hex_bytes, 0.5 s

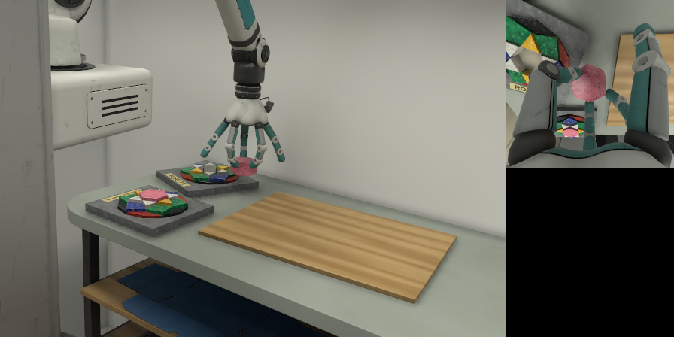R 0 323 1218, 0 100 0, 5 0 -100, 54, tips 0 -34 146, 93 -30 144, 21 28 146, -21 28 146, -96 -31 142. Base. Camera 416, 2 27 96, 100 -7 0

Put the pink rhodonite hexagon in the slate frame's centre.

4714468437EC80B7E4C0E800800800800800800800800800800800800800800800800800800
